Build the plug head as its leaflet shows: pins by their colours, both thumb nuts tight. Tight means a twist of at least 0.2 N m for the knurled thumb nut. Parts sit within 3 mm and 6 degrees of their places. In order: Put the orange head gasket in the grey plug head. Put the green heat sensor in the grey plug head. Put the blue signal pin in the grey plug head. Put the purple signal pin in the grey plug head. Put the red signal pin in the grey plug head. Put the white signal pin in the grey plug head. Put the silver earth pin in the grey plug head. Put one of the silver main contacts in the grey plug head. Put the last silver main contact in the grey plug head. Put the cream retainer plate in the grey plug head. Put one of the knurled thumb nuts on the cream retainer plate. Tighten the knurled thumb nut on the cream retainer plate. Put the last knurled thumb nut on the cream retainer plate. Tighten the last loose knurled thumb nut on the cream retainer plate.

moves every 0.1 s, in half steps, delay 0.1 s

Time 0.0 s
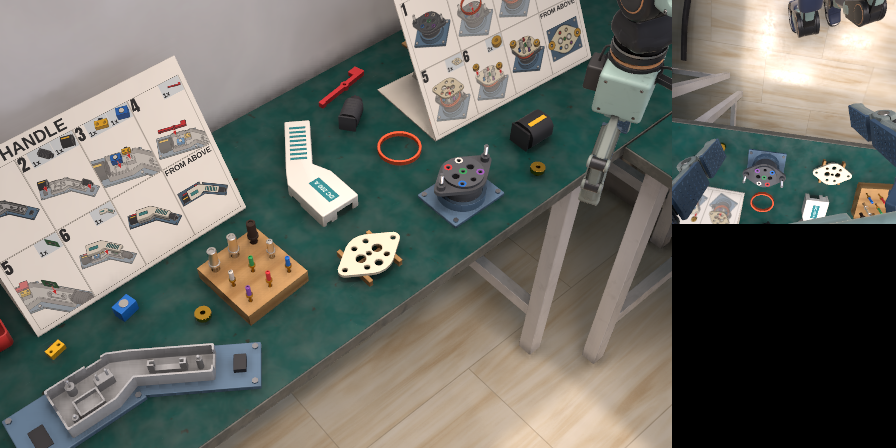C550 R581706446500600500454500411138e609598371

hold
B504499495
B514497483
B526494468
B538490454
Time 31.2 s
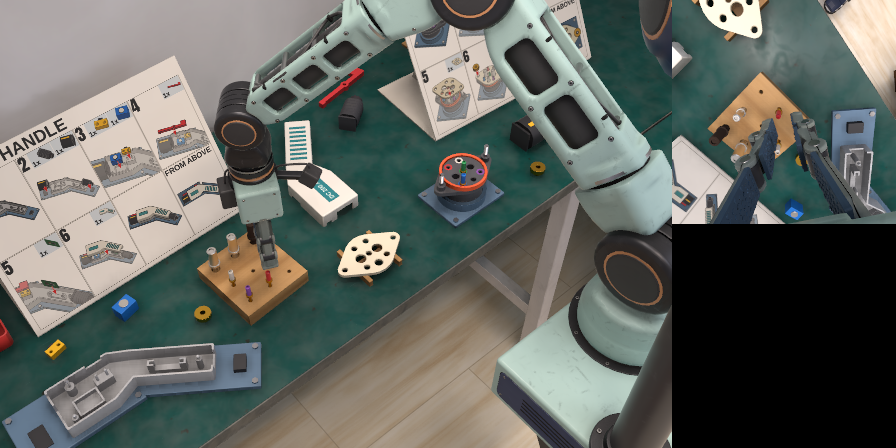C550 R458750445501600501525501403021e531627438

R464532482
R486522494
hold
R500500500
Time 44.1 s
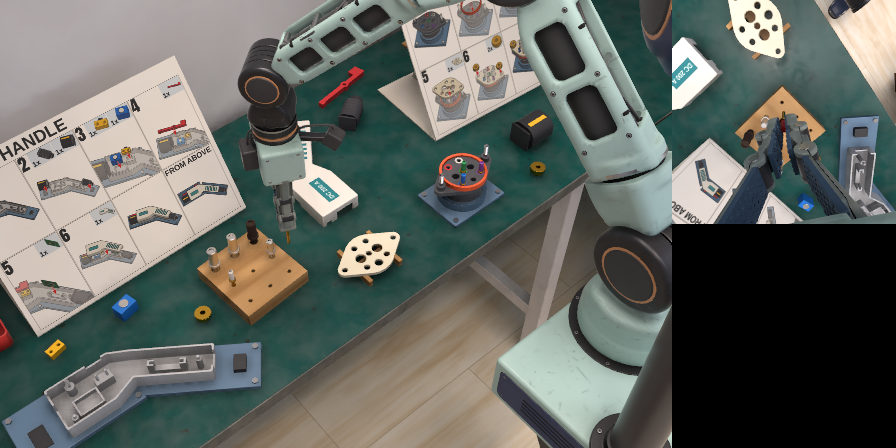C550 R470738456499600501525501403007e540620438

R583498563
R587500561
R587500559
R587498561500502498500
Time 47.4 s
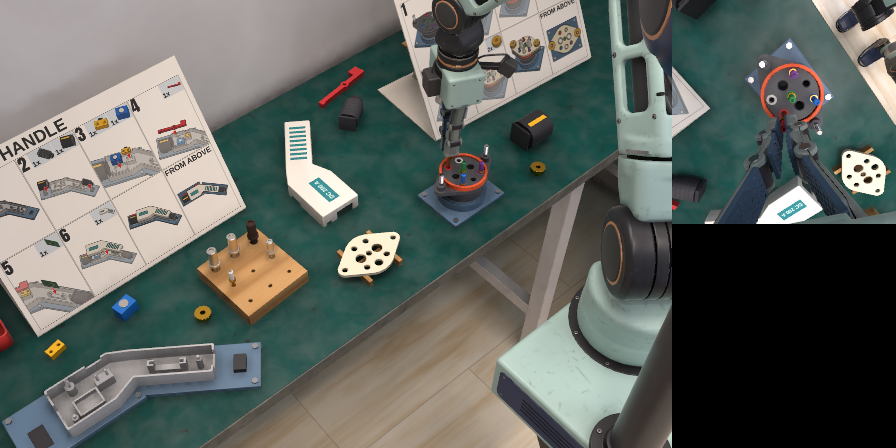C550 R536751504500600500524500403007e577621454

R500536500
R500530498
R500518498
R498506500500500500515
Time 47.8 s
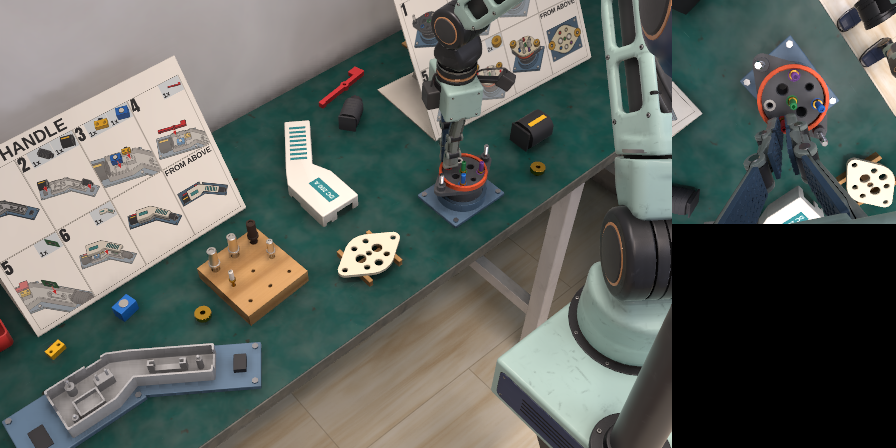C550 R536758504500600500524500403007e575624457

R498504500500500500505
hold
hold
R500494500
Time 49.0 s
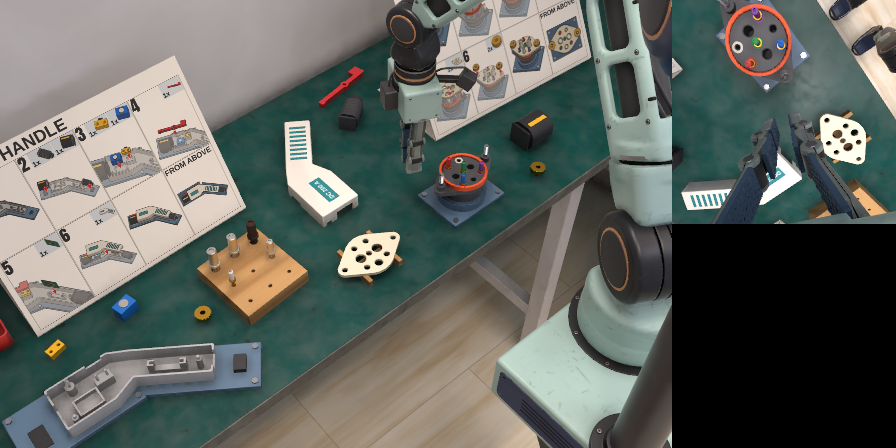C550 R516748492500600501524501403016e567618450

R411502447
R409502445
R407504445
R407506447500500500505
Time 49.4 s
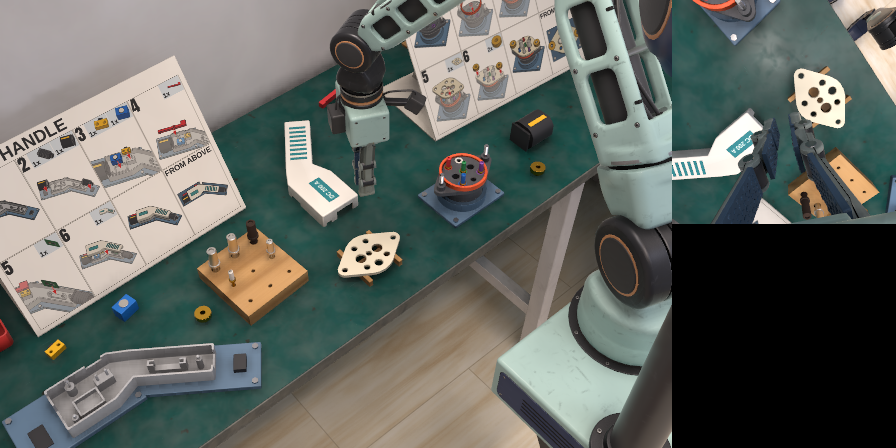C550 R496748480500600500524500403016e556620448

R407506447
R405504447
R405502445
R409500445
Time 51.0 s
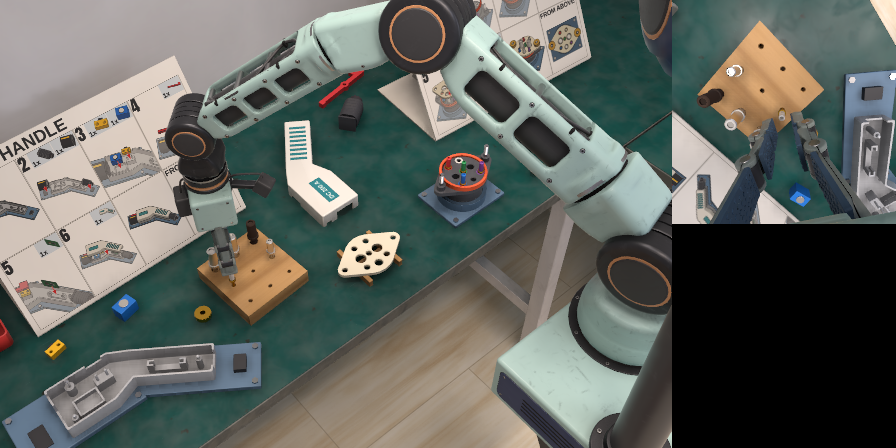C550 R443756448500600500524500403021e518640437

R500544502
R498538500
R500522500
hold
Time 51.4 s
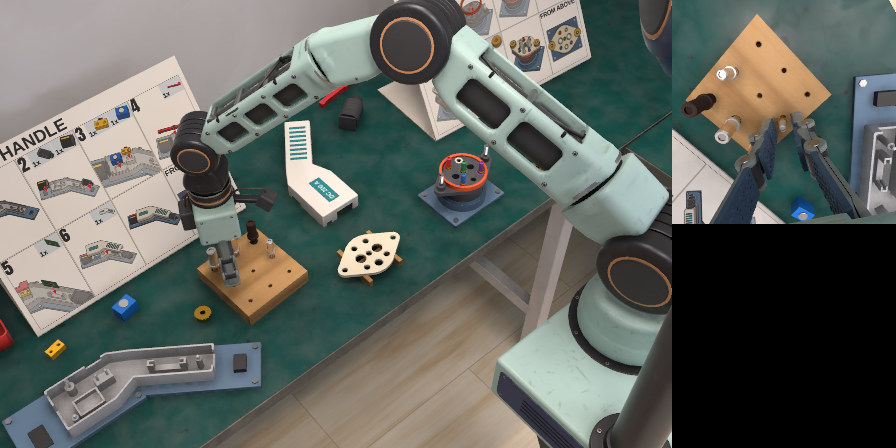C550 R443764448501600500524500403021e515644438

R500500500
hold
R500500500500498502479
hold
R500500500500500500500
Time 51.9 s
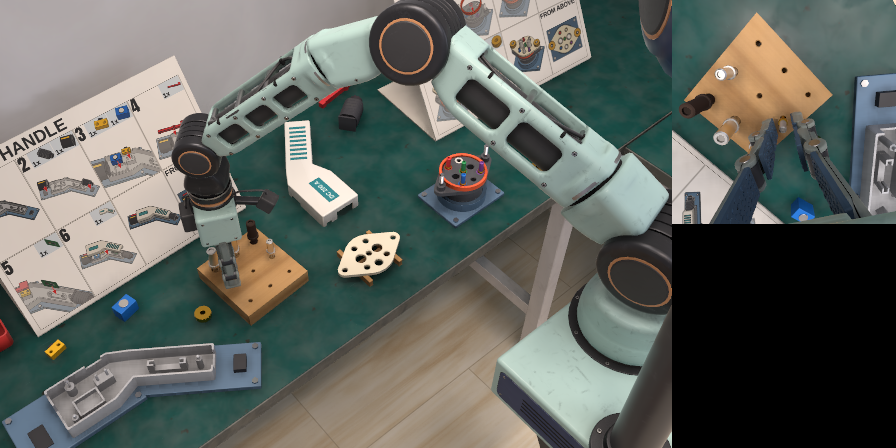C550 R443765449500600500524500403021e515644438

R500500500
hold
hold
hold
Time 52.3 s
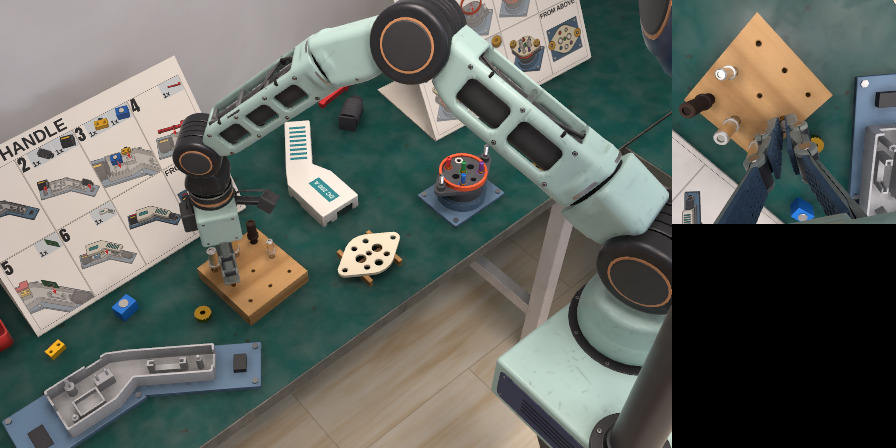C550 R443765449500600500525500403007e515644438

hold
R500496500
R500476500e508492504
R498452502
R498424502
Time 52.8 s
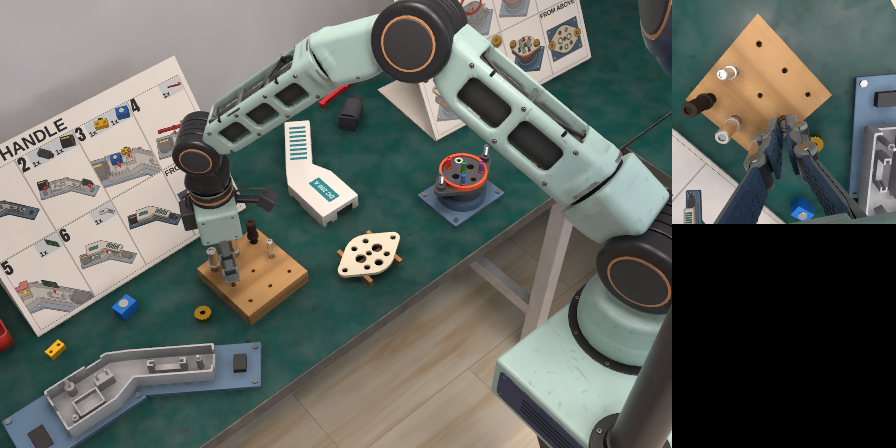C550 R443763449500600500525500403007e516644438

R506408502
R532412516
R560428533
R581456547
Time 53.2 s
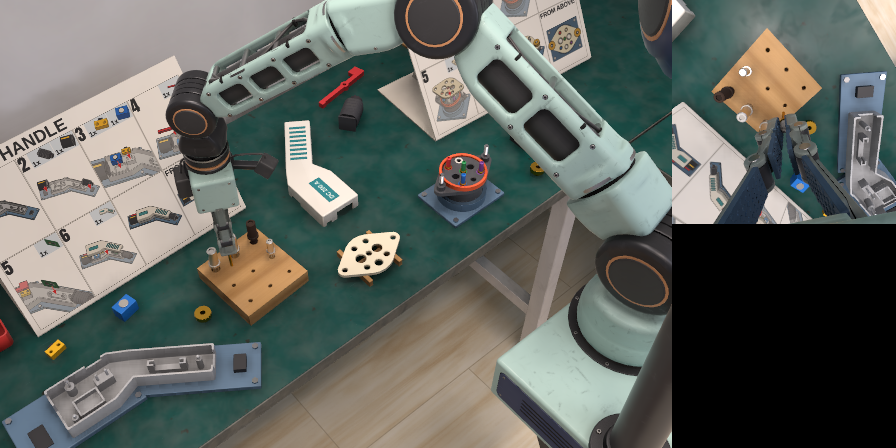C550 R446745450499600501525501403007e523633437

R591482555
R597496559
R595498557
R595500557
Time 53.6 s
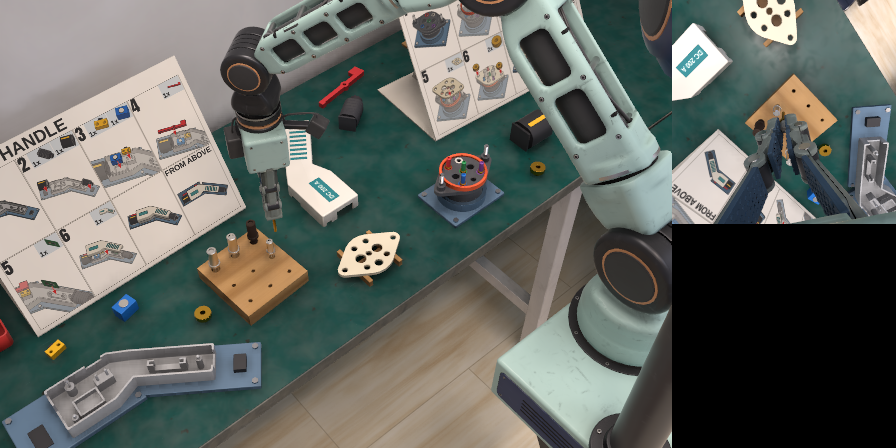C550 R465739462499600500525501403007e538623440

R595500557
R593498557
R593496557
R591498557e556488513
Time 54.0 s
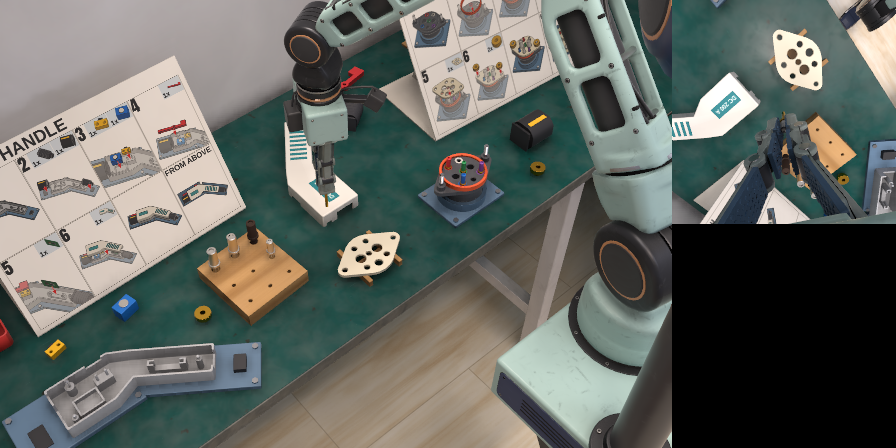C550 R486738474499600500525500403007e551618442

R591502555
R593500557
R593498561
R593500561
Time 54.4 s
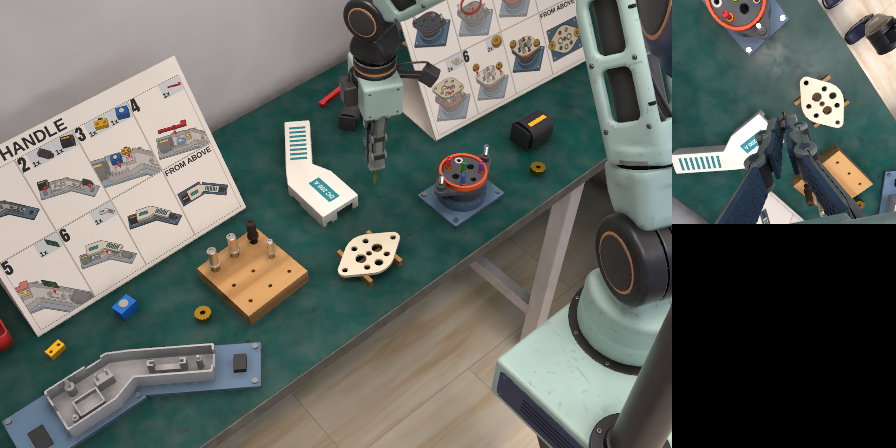C550 R506738486499600500525500403007e563615445

R595502561
R597502559
R595504555
R585514549
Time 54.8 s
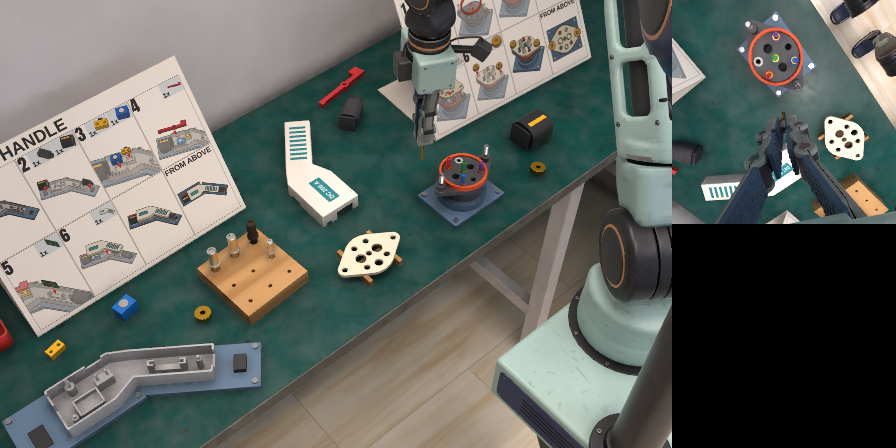C550 R527738500499600500525500403007e574615447

R569528541
R538540526
R512546508
R500532500
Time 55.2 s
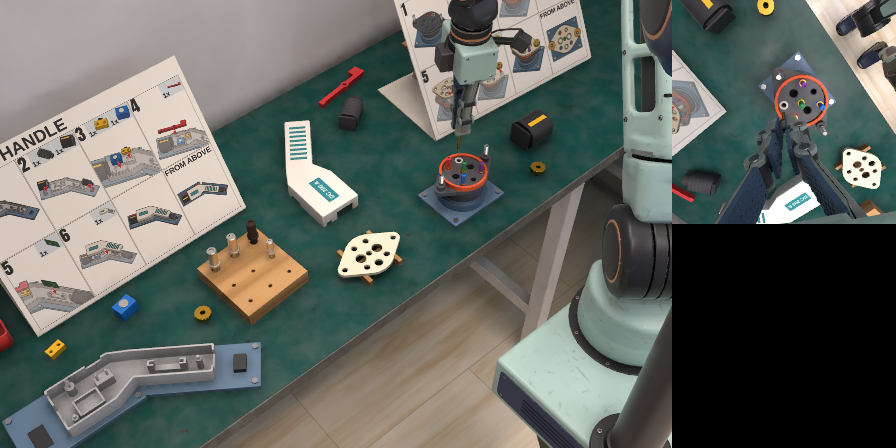C550 R541744508499600500525500403007e580619452

hold
hold
hold
R500500500
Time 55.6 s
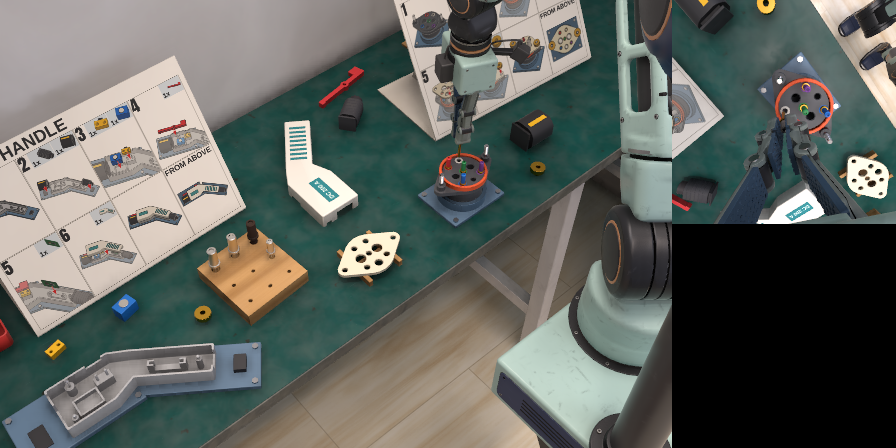C550 R541748508500600500525500403007e579620453

R500502498
R500504498
R500506498
R500508500
R500510500
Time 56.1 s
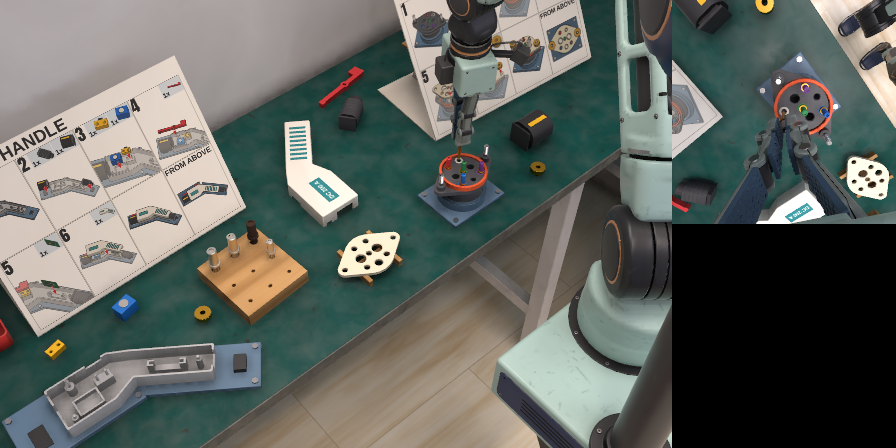C550 R541749508500600500525500403007e579620454

R500510500
R500510498
R500510500
R500506500
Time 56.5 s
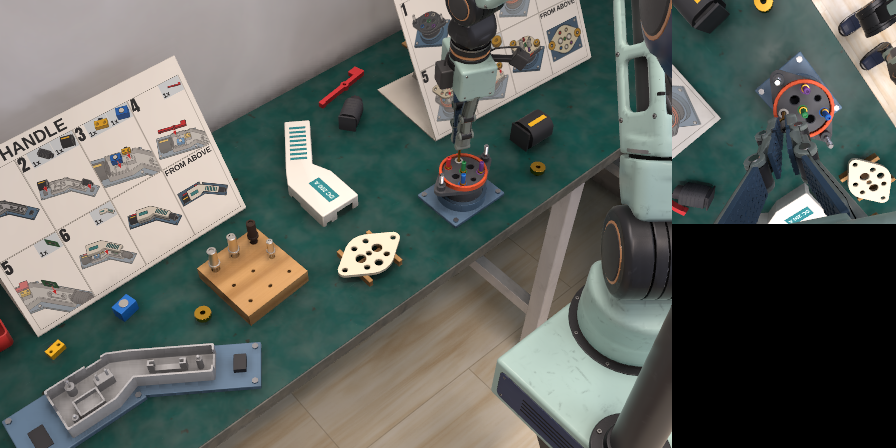C550 R541751508500600500524500403006e579621455

hold
hold
R500514500
R500530500
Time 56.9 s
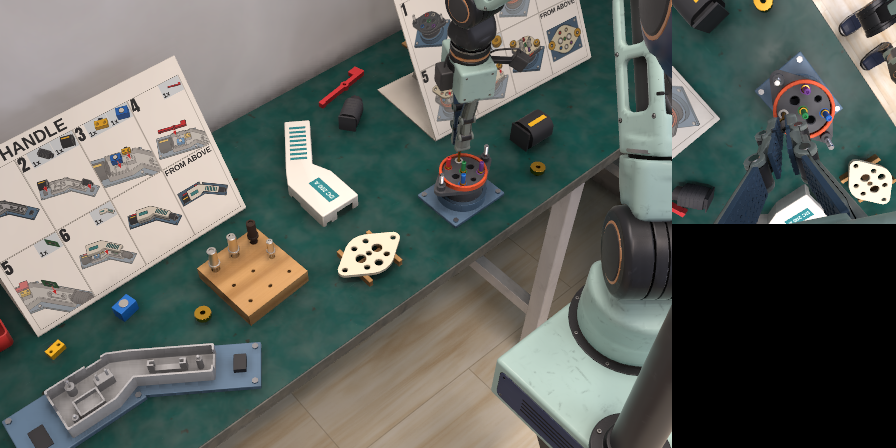C550 R541752508500600501525501403006e579622455

R500536500
R500532498
R500518498
R498506498500500500515
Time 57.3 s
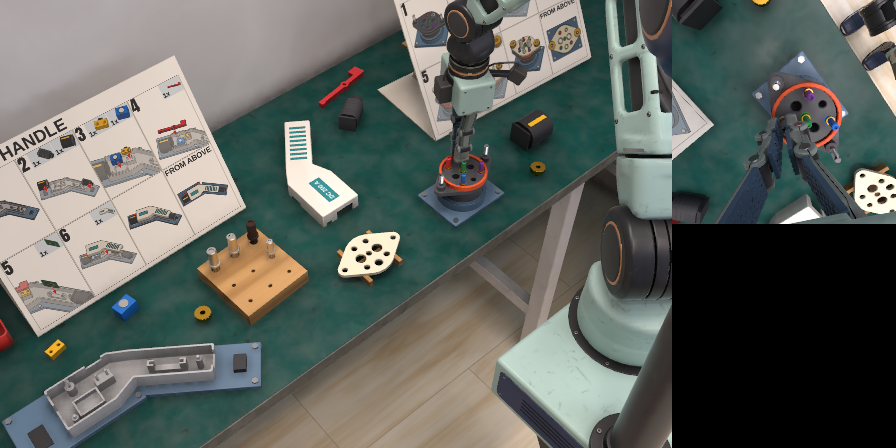C550 R541759508500600500524500403007e577625458

R498504498500500500505
hold
hold
R500494502
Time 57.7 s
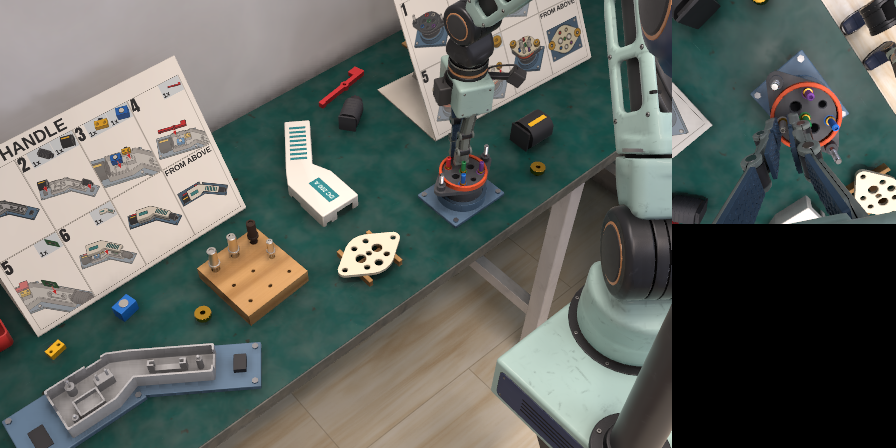C550 R541759507500600500524500403012e577625458

R500474502
R500454500
R488450492500508500504
R472458486500518500500
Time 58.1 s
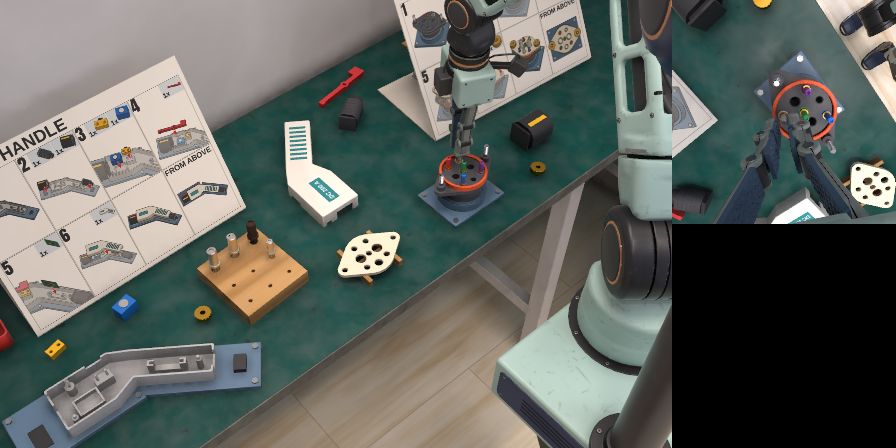C550 R541752507500600501524501403012e578623456

R446476473498524500500e474486482
R425490459498530500500e460492486
R419498455500534498500
R423502457500534500500
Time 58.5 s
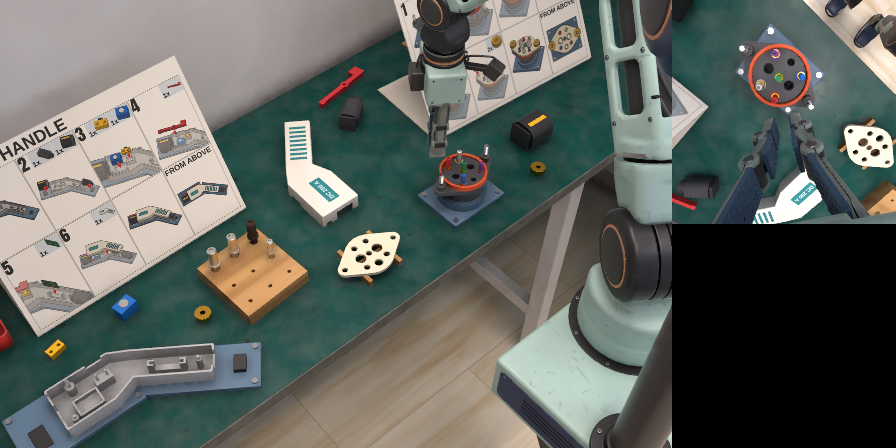C550 R528748501500600500504500400016e572619451

R425502459500534500500
R425500459500534500505
R421500459500534500500
R421502459500534502503
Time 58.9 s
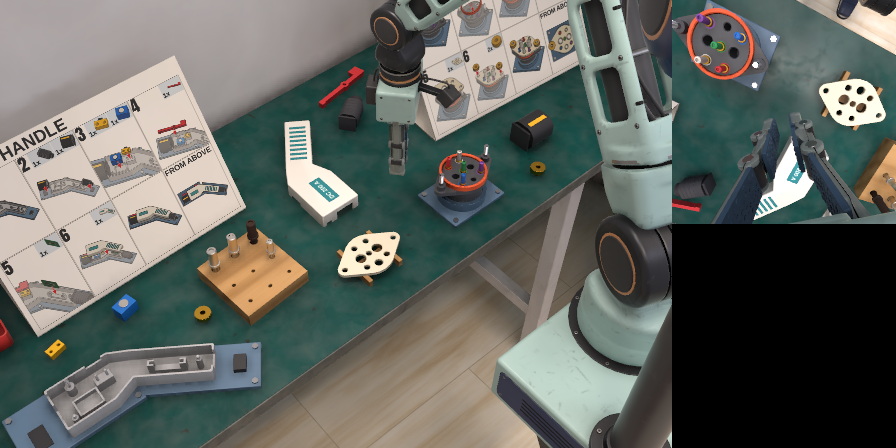C550 R511748491500600501477501403020e560618448

R423504459500534502500
R423502459500534500500
R421502457500534500500
R421504457500536500500
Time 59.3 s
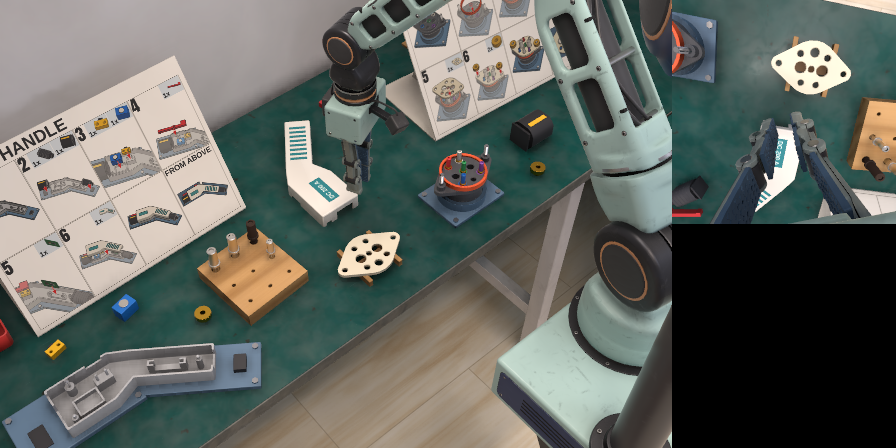C550 R494749482500600500453501412019e549620444

R421504459500536500500
R422504461500534502503
R417502459500534502500
R417504457500534500504
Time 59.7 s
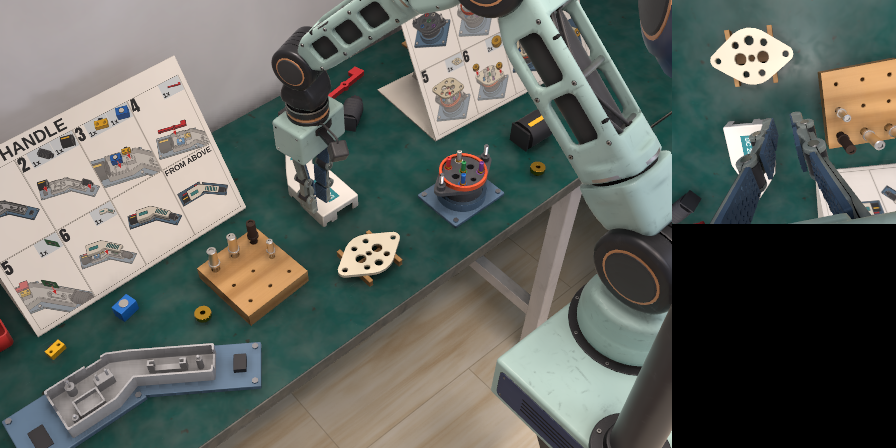C550 R479749475501600500434501425019e537623439

R419510459500532500500
R430516463500532502500
R450524475500524502500
R472528484500514502500
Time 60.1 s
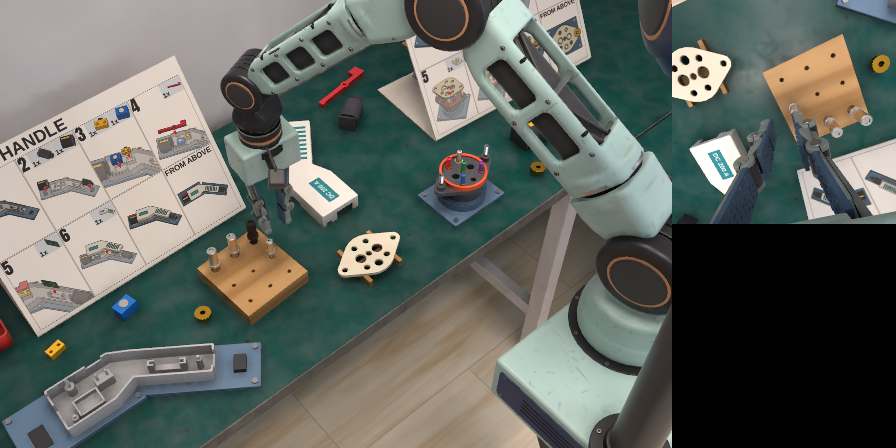C550 R460752465501600500416501446023e525629434

R490520494
R498506500
hold
hold
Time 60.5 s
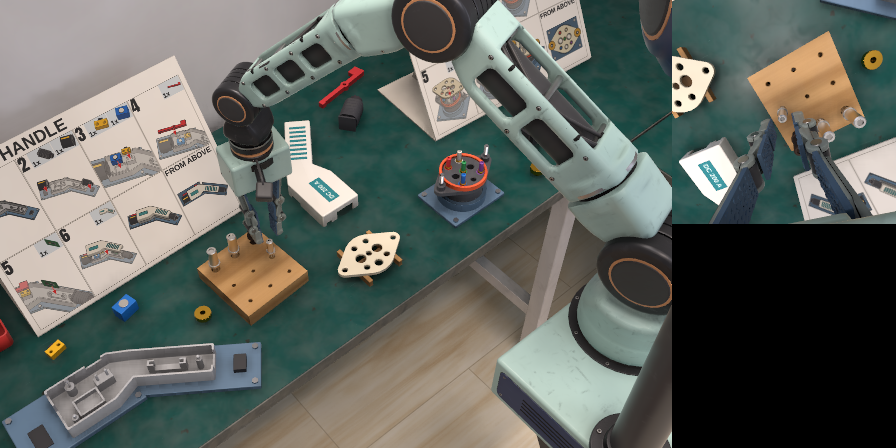C550 R458755464500600500414500450023e522632433

R500514500
R500530500
R500538502
R500532502
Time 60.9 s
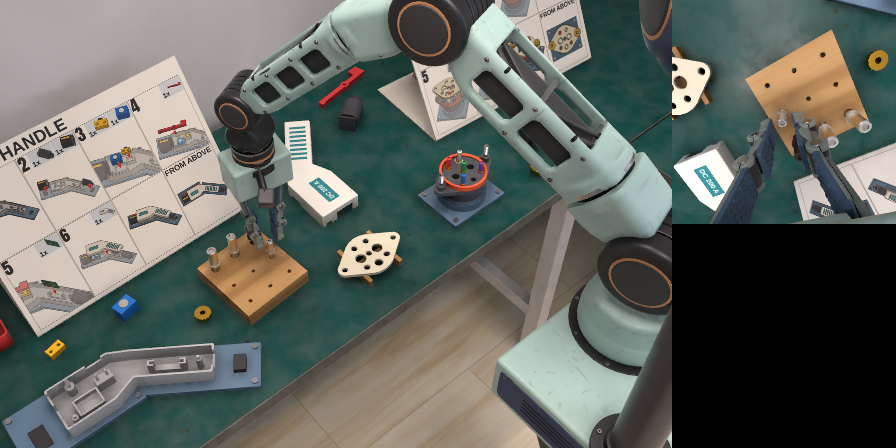C550 R458760464500600500414500449023e521634434

R500520500
hold
hold
hold
R502500498500500500484
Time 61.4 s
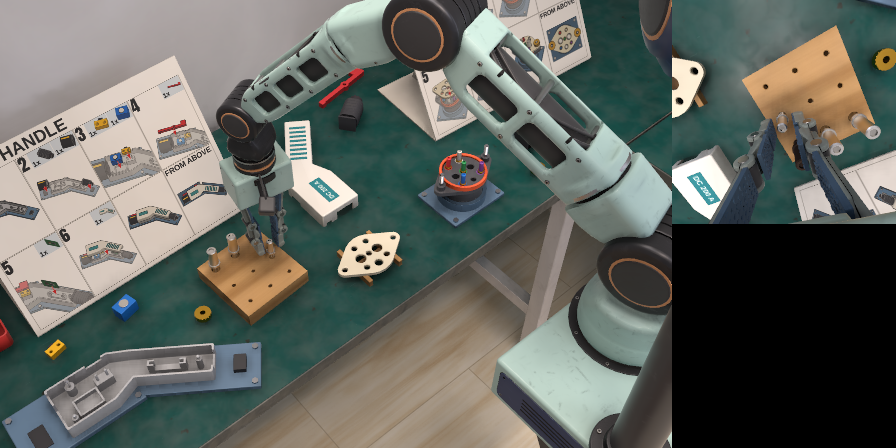C550 R458763464500600500414500449023e519636435

R504500498
hold
R500500500
hold
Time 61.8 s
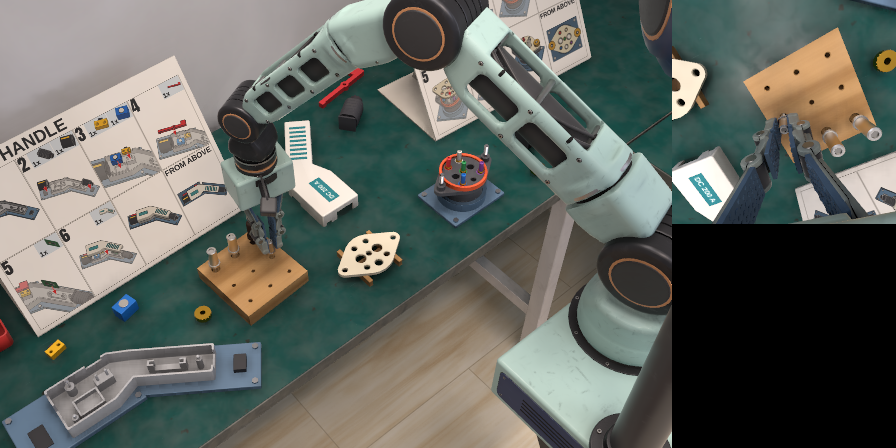C550 R459763464500600500414500449011e519636435

R500496500
R500478500500500500497
R502454498500500500497
R504424498e528460490
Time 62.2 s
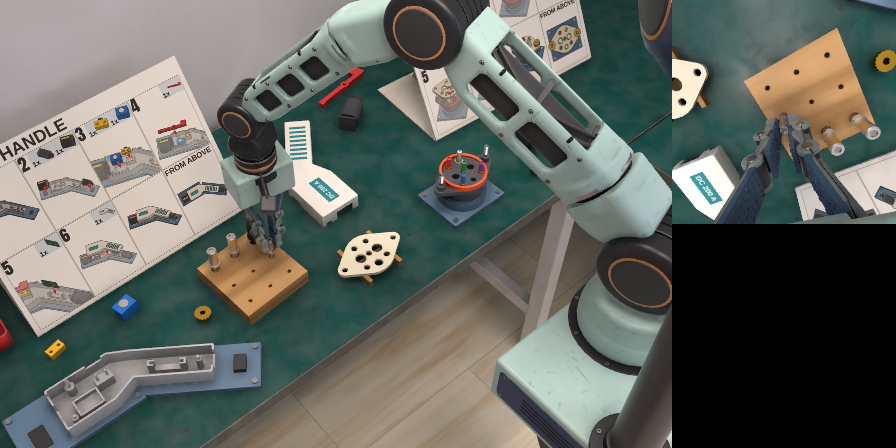C550 R458761464500600500414500449010e520635434

R510408502500502498500e536452488
R524416508500508498500e540454488
R540436514500514500500
R558458521500524500500
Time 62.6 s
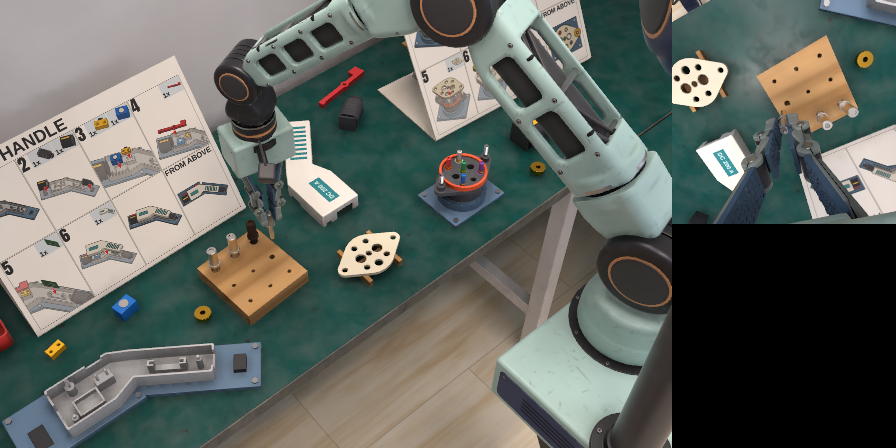C550 R461744464500600501412500452010e527625432

R572474529500534498500
R580490529498536498500
R584498531498536498500
R586500531500536500500
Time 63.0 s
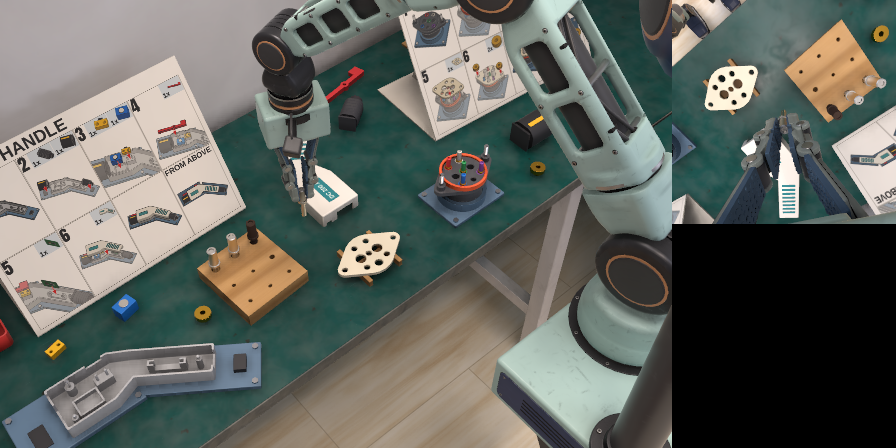C550 R476738470500600500404500473010e537617430

R586500533500538500500
R588500533500538498500
R590500533500536498500
R588500533500536500500
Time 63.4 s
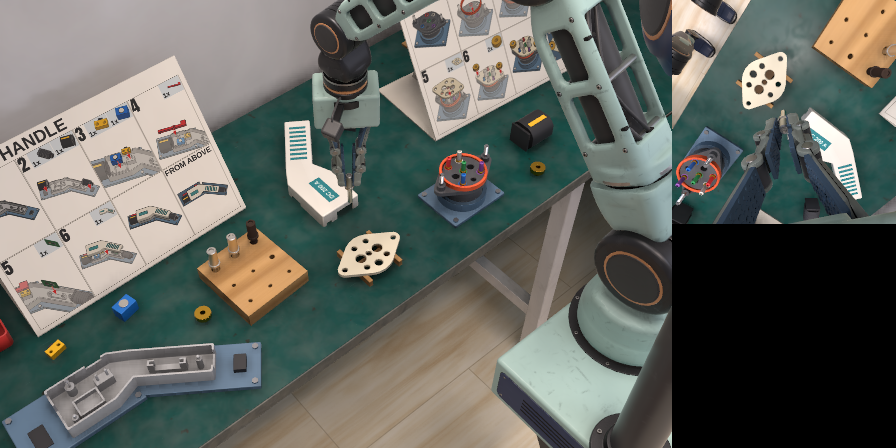C550 R495738477500600500400500501010e545612429

R586500533500536500500
R586502533500536498500
R584500533500536498500
R586498533500536498500
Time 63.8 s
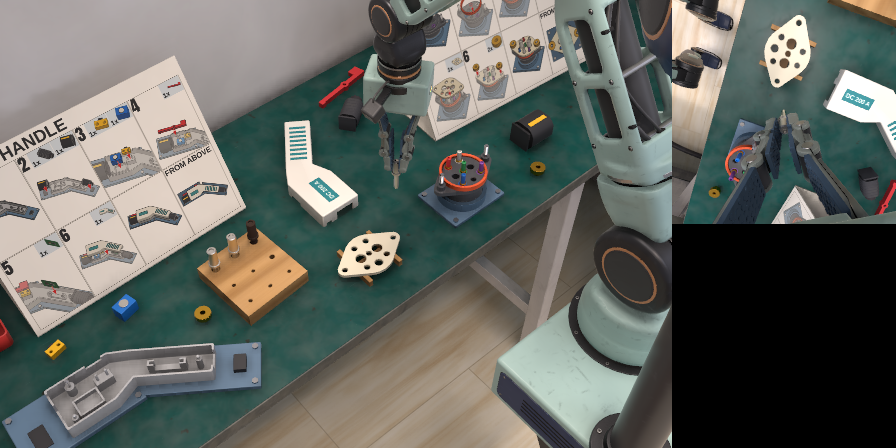C550 R515738484500600500404500528010e552609430

R588498533500538498500
R588498533500536500500
R586500533500536500500
R576514529500532498500
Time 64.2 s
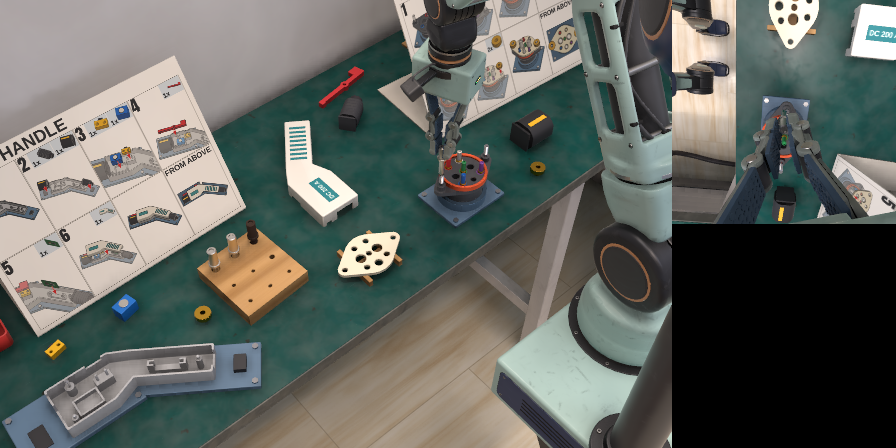C550 R534738491500600500416500554010e558608431

R560528521500526498500
R536538512500516498500
R512542504
R500528500502500500500
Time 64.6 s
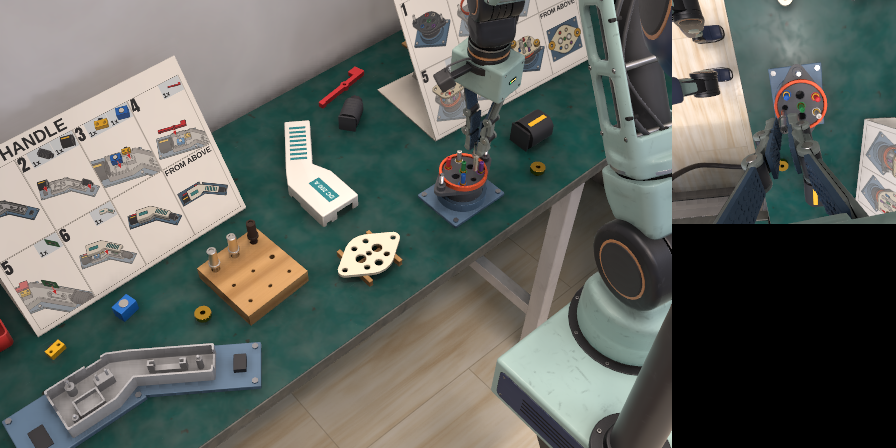C550 R547742496500600499427501569010e560610436

hold
hold
hold
R498500502
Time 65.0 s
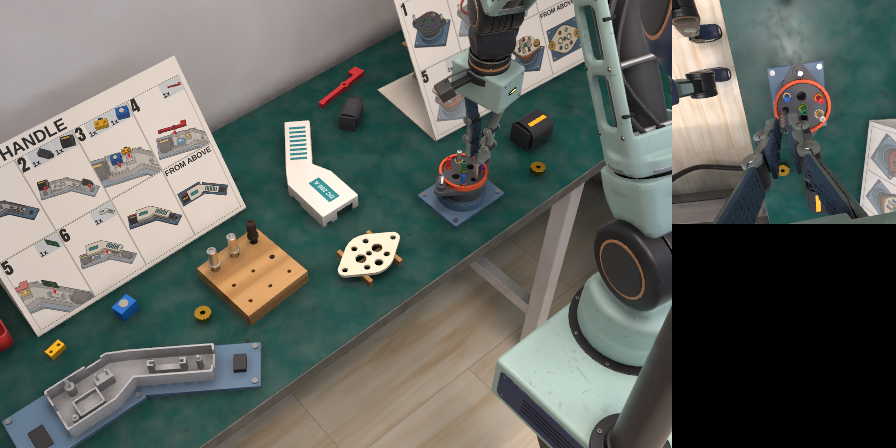C550 R548746496500600500428500569010e560611438

R498502504
R496504504
R496506504
R498508502
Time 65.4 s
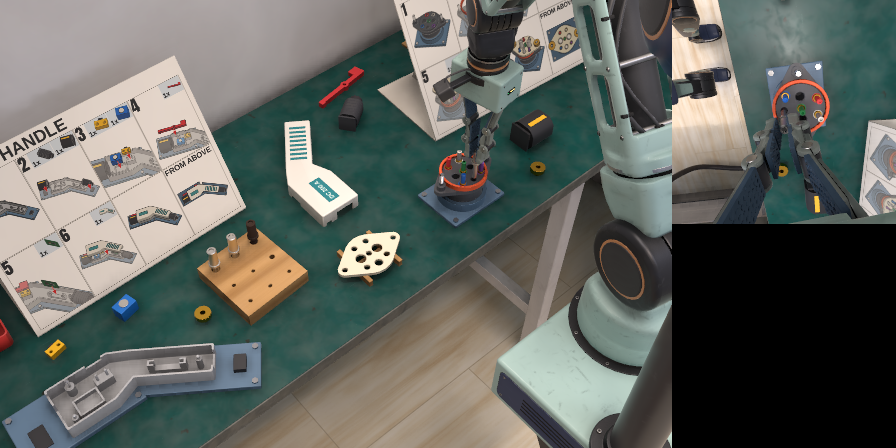C550 R547747497500600500428500569010e559612438

R500510502
R502510500
R500508500
R498508502
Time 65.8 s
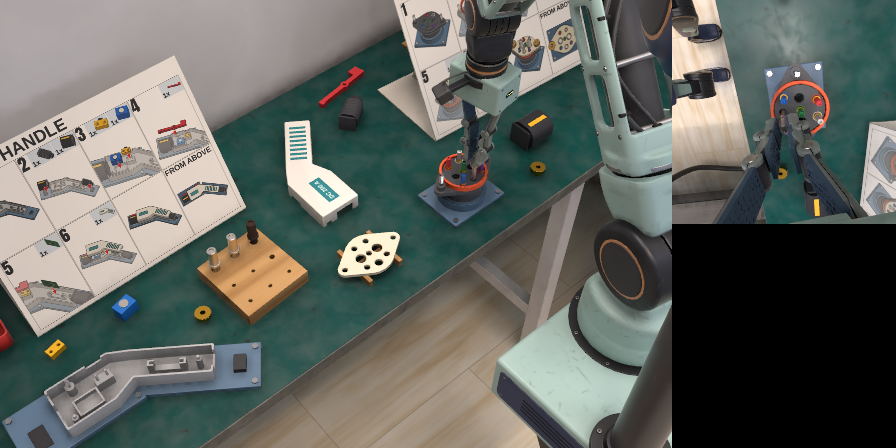C550 R547749497501600500428501569010e559613440

hold
hold
hold
R498516500
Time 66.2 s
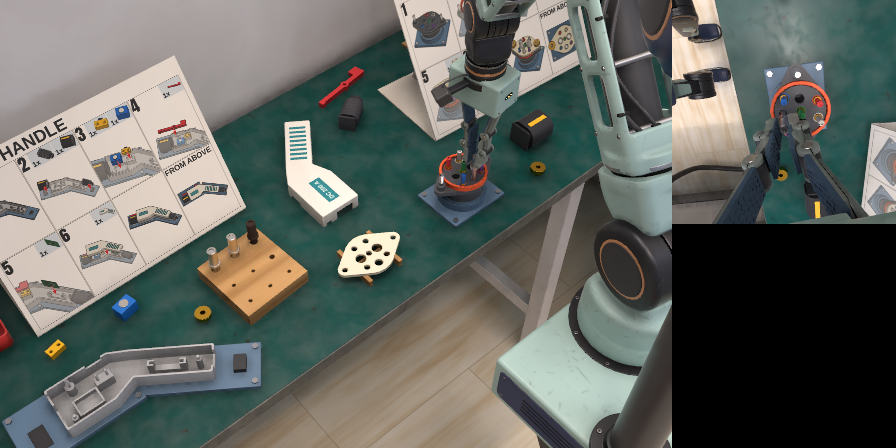C550 R547750497501600499428501569010e558614440

R498530500
R498536500
R498530502
R498518502
